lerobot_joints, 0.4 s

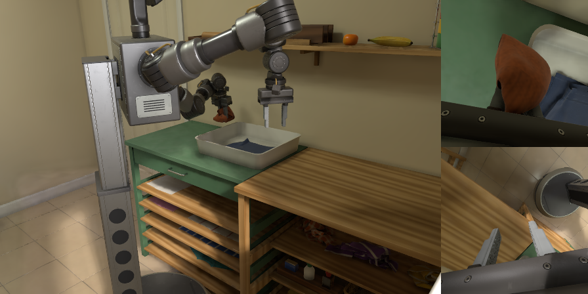R joints 121 43 -117 127 -73 15 93, 432 -290 332, 0 0 -100, -98 22 0, 48. L joints 38 11 52 78 -63 -113 -139, 542 546 139, 14 9 -99, 53 -85 0, 21. Torso joints 849. Base. Camera -150 -1420 704, 30 89 -34, 94 -33 -4
{"right_j1.pos": 120.9, "right_j2.pos": 43.0, "right_j3.pos": -116.8, "right_j4.pos": 127.1, "right_j5.pos": -72.9, "right_j6.pos": 14.6, "right_j7.pos": 93.5, "right_grip.pos": 44, "left_j1.pos": 38.3, "left_j2.pos": 11.0, "left_j3.pos": 51.9, "left_j4.pos": 77.6, "left_j5.pos": -63.5, "left_j6.pos": -112.9, "left_j7.pos": -138.8, "left_grip.pos": 19, "t1.pos": 848.9, "forward.pos": 0.0, "left.pos": 0.0, "turn_left.pos": 0.0}

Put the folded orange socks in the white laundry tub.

{"right_j1.pos": 120.9, "right_j2.pos": 43.0, "right_j3.pos": -116.8, "right_j4.pos": 127.1, "right_j5.pos": -72.8, "right_j6.pos": 14.6, "right_j7.pos": 93.5, "right_grip.pos": 44, "left_j1.pos": 38.3, "left_j2.pos": 7.1, "left_j3.pos": 45.4, "left_j4.pos": 77.7, "left_j5.pos": -62.5, "left_j6.pos": -112.4, "left_j7.pos": -133.7, "left_grip.pos": 18, "t1.pos": 848.9, "forward.pos": 0.0, "left.pos": 0.0, "turn_left.pos": 0.0}
